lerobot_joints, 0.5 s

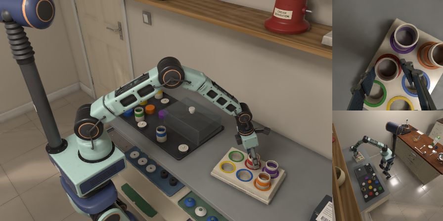R joints 33 56 -4 76 5 31 -2, 585 -389 879, 23 -16 -96, -59 -81 0, 65. Torso joints 411. Base. Camera -310 -869 1865, 52 62 -59, 75 -66 -5
{"j1.pos": 32.7, "j2.pos": 56.1, "j3.pos": -3.6, "j4.pos": 76.4, "j5.pos": 5.0, "j6.pos": 31.3, "j7.pos": -2.3, "grip.pos": 47, "t1.pos": 411.4, "forward.pos": 0.0, "left.pos": 0.0, "turn_left.pos": 0.0}

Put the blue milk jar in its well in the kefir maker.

{"j1.pos": 32.3, "j2.pos": 51.0, "j3.pos": -4.0, "j4.pos": 77.4, "j5.pos": 4.7, "j6.pos": 35.6, "j7.pos": -2.1, "grip.pos": 47, "t1.pos": 411.4, "forward.pos": 0.0, "left.pos": -0.1, "turn_left.pos": 0.0}
